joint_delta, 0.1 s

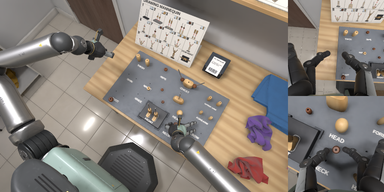R joints 109 47 -131 129 -38 -27 -139, 499 -149 39, 44 25 -86, 49 -87 0, 34, tips 0 -27 145, 23 103 129, 0 25 146, -23 103 129. L joints 139 59 -125 112 -68 1 -130, 595 342 264, 50 0 -86, -1 -100 0, 30, tips 0 25 145, 23 -102 129, 0 -23 147, -23 -103 129. Torso joints 651. Base. Camera 304 -163 1049, 22 25 -94, 55 -83 -9

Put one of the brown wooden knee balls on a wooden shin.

R483503510496498493492501t500500500i500500500m500500500r500500500 L500500500500500501500501t500500500i500499500m500500500r500500500 B500500500
